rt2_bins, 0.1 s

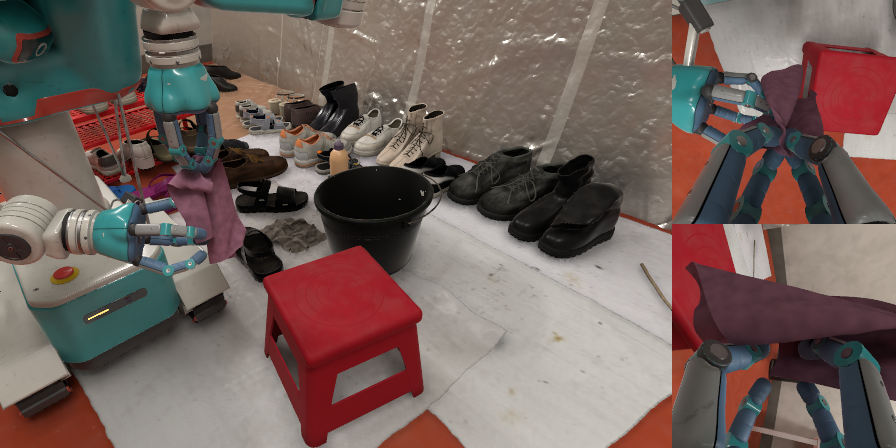R 461 107 401, 53 83 -18, 67 -28 69, 36, tips 0 -25 123, 25 0 123, 0 25 123, -25 0 123. L 443 135 499, 0 -1 -100, -59 81 0, 0, tips 0 7 125, 10 0 124, 0 -7 122, -9 0 125. Camera 942 -55 740, -63 54 -56, 66 75 -2

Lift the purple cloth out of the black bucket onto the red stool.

0 129 129 129 128 128 128 186 128 130 128 127 128 128 128 127 128 129 128 128 128 128 128 128 128 128 255 128 128 128 128 128 128 128 128 128 128 128 128
